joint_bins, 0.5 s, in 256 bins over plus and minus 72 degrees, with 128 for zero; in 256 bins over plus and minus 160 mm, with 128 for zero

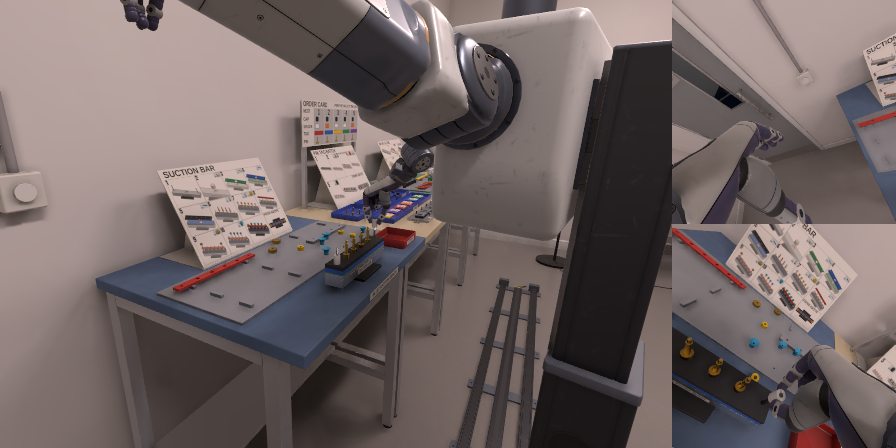R joints 53 71 -75 130 36 -59 59, 462 -245 970, 3 0 -100, 98 19 3, 4, tips 16 32 124, 16 58 125, 7 45 62, -10 43 56, -22 42 50. L joints 157 73 -101 122 98 -115 70, 353 353 1378, 0 0 -100, -88 -48 0, 96, tips 15 12 123, 21 -106 124, 4 -106 125, -13 -107 122, -28 -104 102. Torso joints 783. Base. Camera -115 624 1257, 62 -74 -28, -77 -64 1

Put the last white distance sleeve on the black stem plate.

126 127 127 127 125 129 129 0 128 128 128 128 128 128 128 128 128 128 128 128 128 128 128 128 128 128 128 128 128 128 255 128 128 128 128 128 128 128 128 128 128 128 128 128 128 128 128 128 128 128
